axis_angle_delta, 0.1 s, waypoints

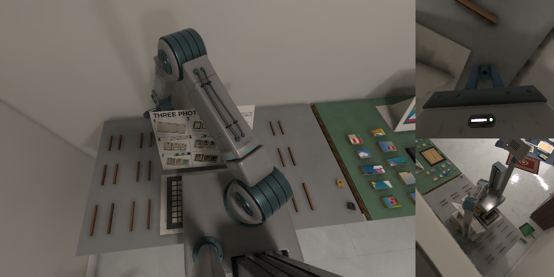R 502 303 15, -4 7 -100, 85 53 0, 27. Base. Head -6 62. Camera -12 144 798, 47 -5 -88, -10 -99 0

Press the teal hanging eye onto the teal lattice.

position: 0.0 0.0 2.7; rotation: -0.60 -0.58 -0.55 0.6; gripper: 0.0
base: 0.0 0.0 0.0
head: -0.4 -0.3
